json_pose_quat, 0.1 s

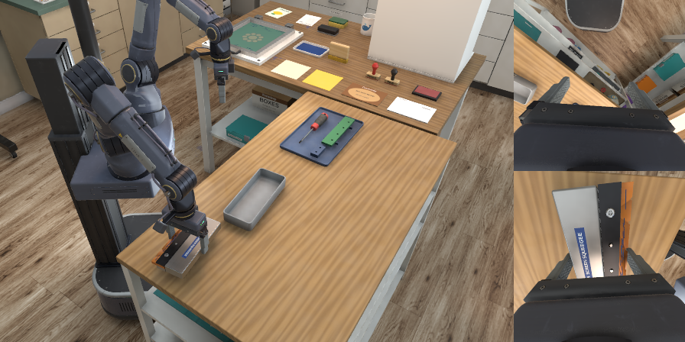R 274 -507 52, 0 -1 -100, -87 49 0, 97. L 371 66 190, 0 0 -100, 0 100 0, 110. Camera 419 -1285 996, 4 75 -66, 100 -5 1
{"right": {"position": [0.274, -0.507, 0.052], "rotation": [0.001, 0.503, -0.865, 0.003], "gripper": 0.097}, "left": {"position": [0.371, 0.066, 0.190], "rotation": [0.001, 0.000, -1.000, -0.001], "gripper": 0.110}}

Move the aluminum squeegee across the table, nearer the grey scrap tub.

{"right": {"position": [0.261, -0.498, 0.042], "rotation": [0.000, 0.502, -0.865, 0.002], "gripper": 0.087}, "left": {"rotation": [0.001, -0.001, -1.000, 0.000]}}
